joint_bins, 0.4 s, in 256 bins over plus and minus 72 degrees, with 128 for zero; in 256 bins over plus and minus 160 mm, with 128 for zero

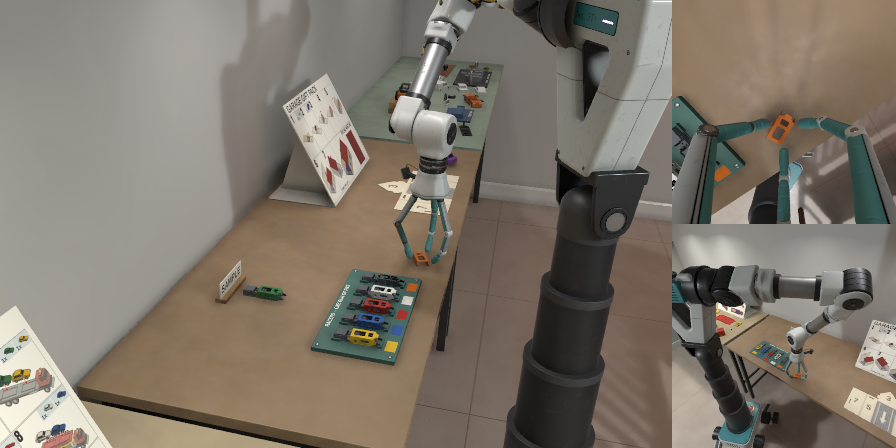R joints 31 94 -91 123 -130 41 51, 139 -411 25, 0 -1 -100, -100 6 0, 51, tips 0 -32 199, 28 16 199, -27 16 200. Torso joints 496. Base. Camera 641 972 746, -19 -89 -41, -98 19 3

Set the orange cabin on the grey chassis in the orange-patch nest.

128 127 128 127 127 128 129 74 128 128 128 128 128 128 128 128 128 128 128 128 128
